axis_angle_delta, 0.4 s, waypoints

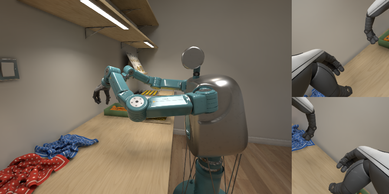R 687 -55 987, 0 19 -98, 99 15 3, 41, tips 15 19 124, 22 75 125, 4 75 125. L 687 96 988, 1 -19 -98, -99 15 -4, 41, tips 15 -18 124, 21 -75 126, 4 -75 126. Base. Camera 250 902 1220, 19 -96 -22, -98 -20 1

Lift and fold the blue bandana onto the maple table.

right position: 0.0 0.0 0.0; gripper: 4.1; thumb: 0.0 0.0 0.0; index: 0.0 0.0 0.0; middle: 0.0 0.1 0.0
left position: 0.0 0.0 0.0; gripper: 4.1; thumb: 0.0 0.0 0.1; index: 0.0 0.0 0.0; middle: 0.0 0.0 0.0
base: -0.1 12.1 0.0
